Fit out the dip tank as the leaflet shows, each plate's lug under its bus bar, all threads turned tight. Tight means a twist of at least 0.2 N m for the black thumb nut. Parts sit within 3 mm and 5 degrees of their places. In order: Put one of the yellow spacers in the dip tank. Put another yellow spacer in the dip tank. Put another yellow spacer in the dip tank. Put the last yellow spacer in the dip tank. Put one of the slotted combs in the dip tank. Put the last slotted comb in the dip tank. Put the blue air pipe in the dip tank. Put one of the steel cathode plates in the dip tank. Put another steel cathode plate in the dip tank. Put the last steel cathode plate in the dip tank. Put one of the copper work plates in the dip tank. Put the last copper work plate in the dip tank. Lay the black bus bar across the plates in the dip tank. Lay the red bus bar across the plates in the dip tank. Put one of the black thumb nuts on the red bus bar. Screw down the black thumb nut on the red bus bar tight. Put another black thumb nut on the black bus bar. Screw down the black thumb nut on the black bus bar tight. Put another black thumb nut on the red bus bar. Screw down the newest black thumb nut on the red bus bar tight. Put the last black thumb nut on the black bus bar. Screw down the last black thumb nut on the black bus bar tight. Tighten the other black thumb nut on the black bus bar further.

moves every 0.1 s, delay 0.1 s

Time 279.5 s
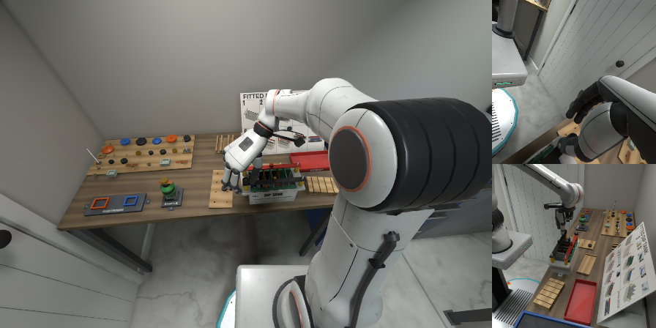C549 R500640348495600496419494442040t526531678i533592678m509592678r486558593l470556585e538535282

R484499497t499510499
R485499506t496509498
R489499512t493506499
R497500515t491502499
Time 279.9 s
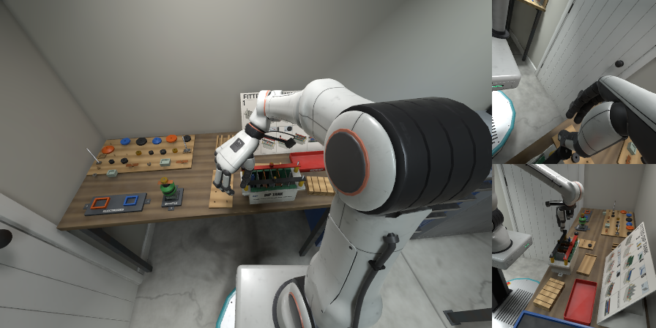C549 R493640348495600496418494443027t529544676i533592678m509592678r486558593l470556585e537535282

R505500517t492498500
R512501514t494495501
R517500509t496491502
R520500501t499488503
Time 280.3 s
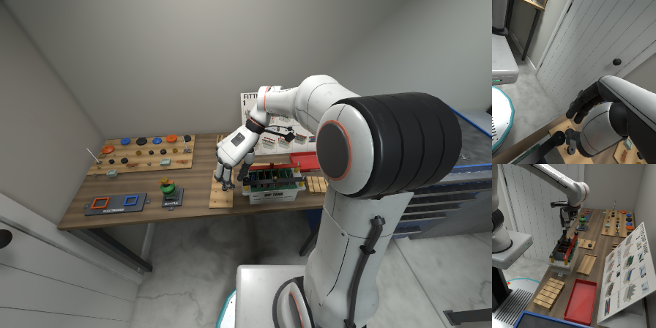C549 R495640354495600496419493442020t518550674i533592678m509592678r486558593l470556585e537536287

R519501494t503488503
R514501487t508490502
R507500482t512496501
R498500481t512503500
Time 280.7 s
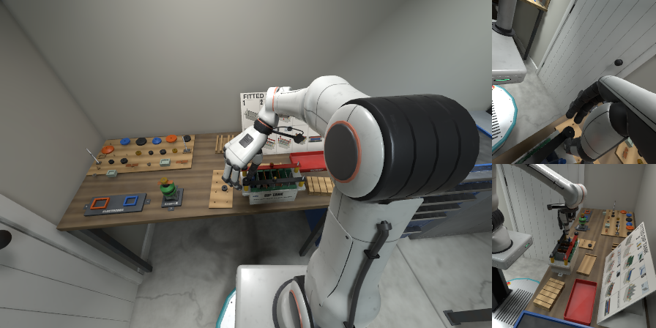C549 R501640351495600496419494442039t515532677i533592678m509592678r486558593l470556585e538536285

R490500483t509508499
R485499490t505512499
R483499497t500513498
R485499505t497511499
